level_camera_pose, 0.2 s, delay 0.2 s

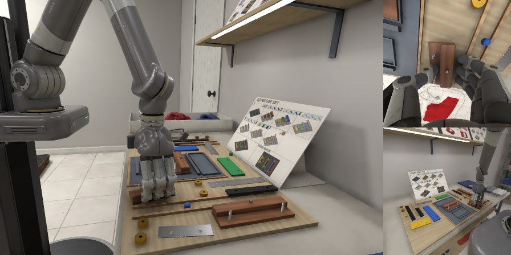R -96 295 517, 0 100 0, 44 0 -90, 42, tips 0 -34 176, 30 32 178, 0 31 178, -30 32 178. Base. Camera 341, 1 23 97, 100 -4 0
R476574379500600500544500410042t500500500i500500500m500500500r500500500 B500500500

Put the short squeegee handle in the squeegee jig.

R476574379500600500544500410032t500505500i500495500m500496500r500495500
